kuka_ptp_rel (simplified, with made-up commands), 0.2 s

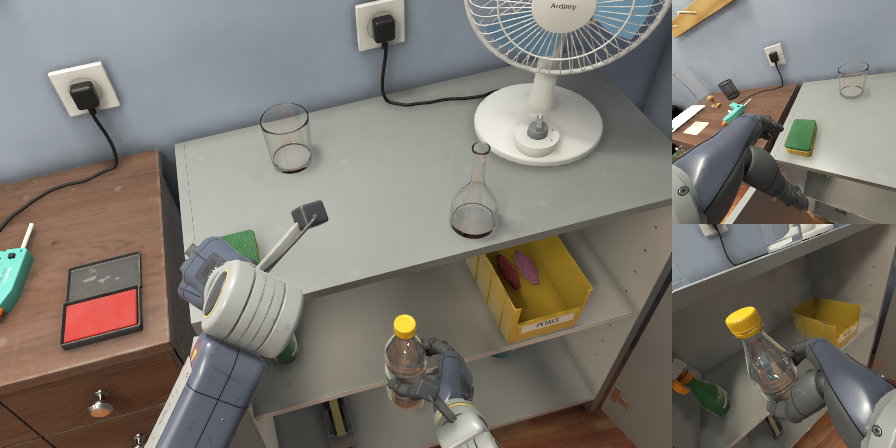R joints -98 53 83 93 -75 -38 90, 529 80 643, 63 50 -60, 62 -78 0, 53, tips 15 12 124, 23 80 126, 6 79 125, -10 43 56, -22 41 51. L joints 54 98 -58 96 59 -93 77, 569 273 898, 32 -18 -93, -79 -59 -15, 96, tips 15 12 123, 21 -106 124, 4 -106 125, -13 -107 122, -28 -104 102. Torso joints 270. Camera 111 214 1479, 66 -9 -74, -24 -97 -10

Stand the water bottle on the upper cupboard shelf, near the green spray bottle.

R: PTP_REL {A1 0.07, A2 -1.01, A3 0.45, A4 -1.62, A5 -2.15, A6 0.37, A7 3.86}
R: GRIP(37.9)
